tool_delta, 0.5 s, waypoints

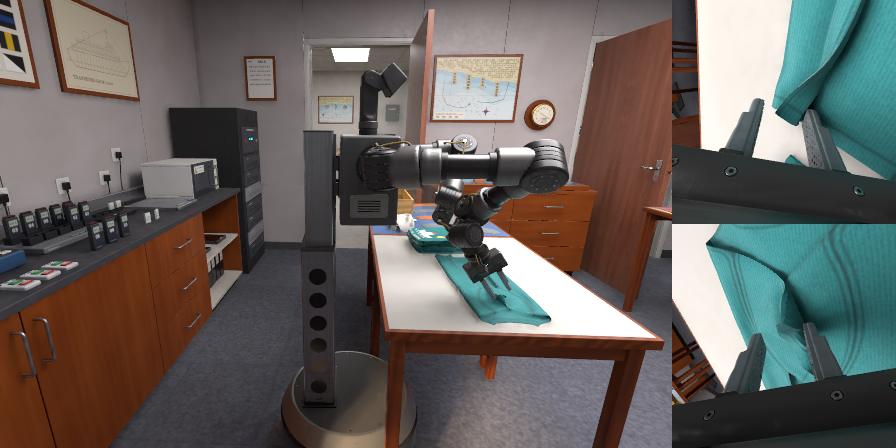R 494 466 935, 57 82 -3, -82 57 5, 40. L 562 468 1286, 68 73 -3, -73 68 4, 40. Base. Camera 509, 0 27 96, 100 0 0

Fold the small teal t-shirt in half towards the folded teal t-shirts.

R501500502482500500506 L499501499482501500503 B500500500
